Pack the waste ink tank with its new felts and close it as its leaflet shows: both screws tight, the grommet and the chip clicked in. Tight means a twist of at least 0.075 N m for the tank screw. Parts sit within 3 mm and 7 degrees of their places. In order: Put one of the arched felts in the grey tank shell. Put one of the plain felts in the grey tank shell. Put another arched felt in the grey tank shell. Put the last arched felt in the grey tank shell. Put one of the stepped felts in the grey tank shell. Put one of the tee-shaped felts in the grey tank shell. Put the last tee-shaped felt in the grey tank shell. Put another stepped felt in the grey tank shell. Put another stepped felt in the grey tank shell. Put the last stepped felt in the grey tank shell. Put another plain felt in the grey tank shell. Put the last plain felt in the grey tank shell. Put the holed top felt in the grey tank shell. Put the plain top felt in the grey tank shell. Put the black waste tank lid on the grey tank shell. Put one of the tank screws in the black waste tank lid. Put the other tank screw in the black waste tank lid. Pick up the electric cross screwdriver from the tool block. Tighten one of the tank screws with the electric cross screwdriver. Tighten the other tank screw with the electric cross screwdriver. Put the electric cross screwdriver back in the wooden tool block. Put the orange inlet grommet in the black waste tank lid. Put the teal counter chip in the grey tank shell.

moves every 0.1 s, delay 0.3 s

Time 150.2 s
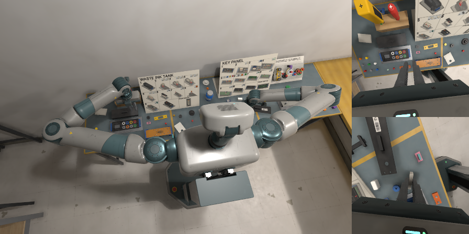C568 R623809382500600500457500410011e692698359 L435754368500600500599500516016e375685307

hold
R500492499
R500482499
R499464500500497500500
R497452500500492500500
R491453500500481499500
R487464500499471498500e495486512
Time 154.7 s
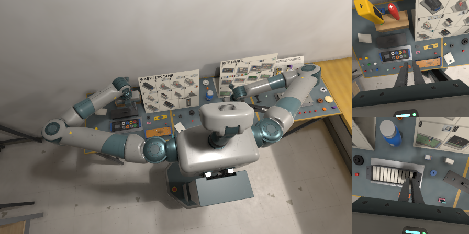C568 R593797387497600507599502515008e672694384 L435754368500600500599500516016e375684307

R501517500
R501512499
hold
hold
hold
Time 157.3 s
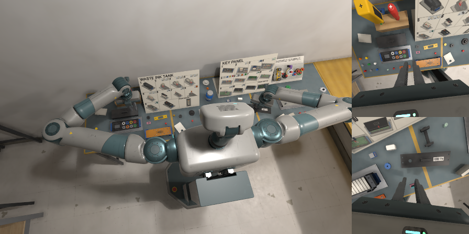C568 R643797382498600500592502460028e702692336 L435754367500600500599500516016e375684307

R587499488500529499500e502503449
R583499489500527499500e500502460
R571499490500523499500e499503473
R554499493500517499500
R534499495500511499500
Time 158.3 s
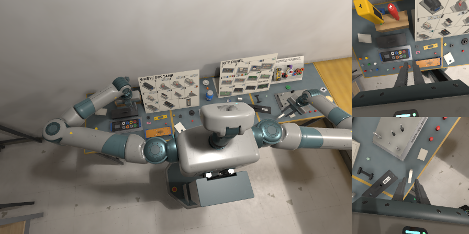C568 R697797376499600500553501415028e706693300 L435754368500600500599500516016e375684307

hold
hold
R498499500
hold
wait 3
R500506499
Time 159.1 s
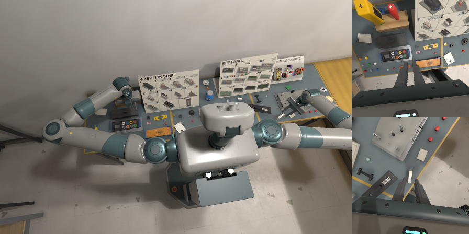C568 R697797376500600500552500415028e706693300 L435754368500600500599500516016e375684307

R500515500500499500500
R500525500
R500531500
R500528499
R500522499
hold
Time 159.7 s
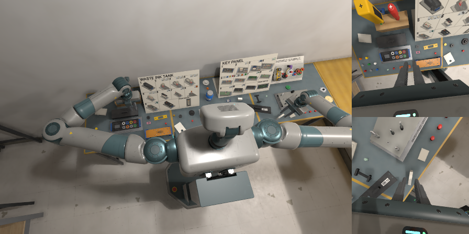C568 R697802377500600500553500415028e706693302 L435754368500600500599500516016e375684307

R499505498
hold
hold
hold
R500499499500500500472
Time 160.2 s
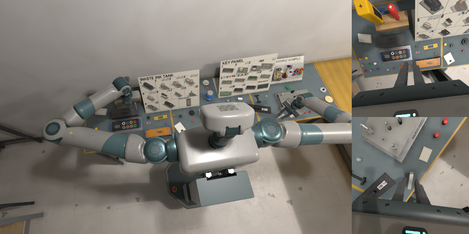C568 R697809377500600500553500415028e706693308 L435754368500600500599500515016e375684307

hold
hold
hold
hold
hold
R500491499
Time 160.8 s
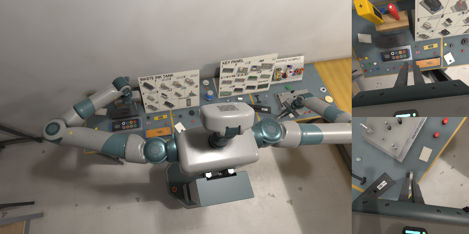C568 R697809377500600500553500415009e706693308 L435754368500600500599500516016e375684307

R499481499
R497465500
R490455500500497499500
R473457503501491499500
R453466505501484498500e500499499
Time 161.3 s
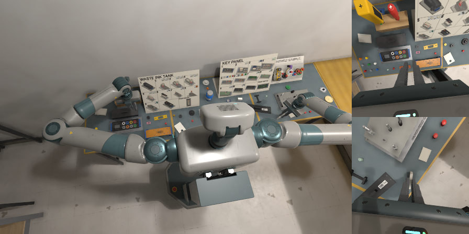C568 R697806377500600500553500415008e706692306 L435754368500600500599500516016e375684307

R433479509501478498500e501500517
R419488512502473498500e500501533
R412494512502471498500e499500547
R409496512502470499500e497500558
R409497511502470499500
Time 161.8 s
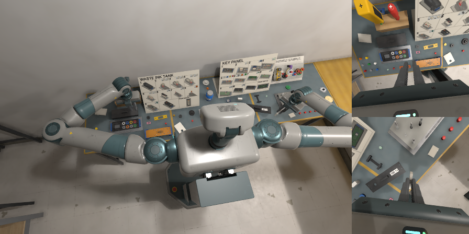C568 R682792379502600502567500426008e706691303 L435754367500600500599500516016e375684307

R409497511502469500500
R408497511503469500500
R409496512503470500500e474503589
R416497509503473500500e469502586
R426497507502476500500
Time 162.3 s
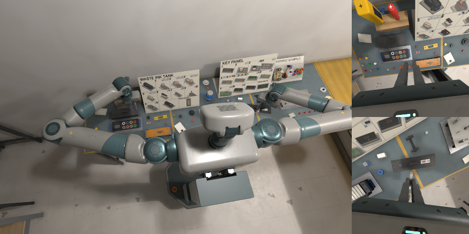C568 R646791384503600506591499459008e704692326 L435754368500600500599500516016e375684307

R436498504502479501500
R443499502502481501500
R449500501502483501500
R453502500502484501500e465504548
R459503500502486500500e469504542
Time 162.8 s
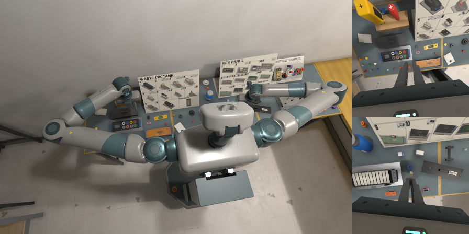C568 R615790388501600510600499494008e693693358 L435754368500600500599500515016e375684307

R467503500501489500500
R479501500501493500500
hold
R497499499500499501500
hold
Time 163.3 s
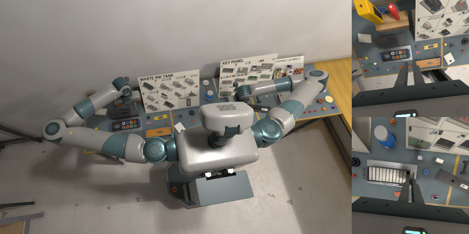C568 R598791388499599512599499514008e679695377 L435754368500600500599500516016e375684307

hold
hold
hold
hold
R501500499
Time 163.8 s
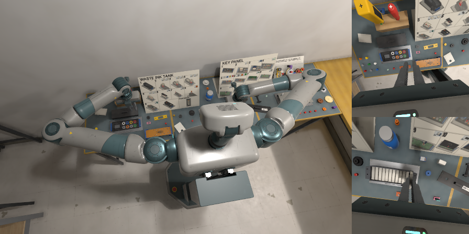C568 R596791388498599512599500515008e678695379 L435754367500600500599500516016e375684307

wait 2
R501504498501500499500
R501508496
R501512494
R501513494
R501512496498500500500
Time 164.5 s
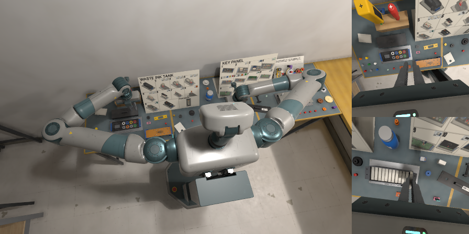C568 R597792388498599512599500515008e678696379 L435754368500600500599500516016e375684307

R500511499494500499500
R500510501491500499500
R500511502490500498500
R500513501493500499500
R500514500
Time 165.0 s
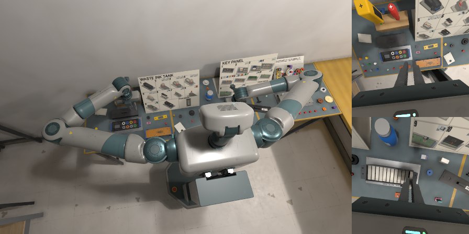C568 R597797387499600509599499515008e676699379 L435754367500600500599500516016e375684307

R500511499
hold
hold
hold
hold
